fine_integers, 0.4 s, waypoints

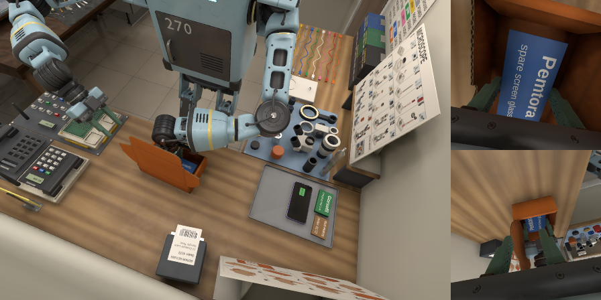R 432 -141 969, 4 62 -78, -100 6 0, 43. L 418 55 835, 0 -1 -100, 100 -8 0, 77. Base. Camera 761 335 1612, -52 -14 -85, -35 93 7
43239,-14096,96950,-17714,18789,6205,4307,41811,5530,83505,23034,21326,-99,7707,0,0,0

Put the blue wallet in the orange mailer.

43247,-14106,96949,-17710,18786,6208,4307,41749,5500,81539,23017,21295,-84,7169,1,4,0
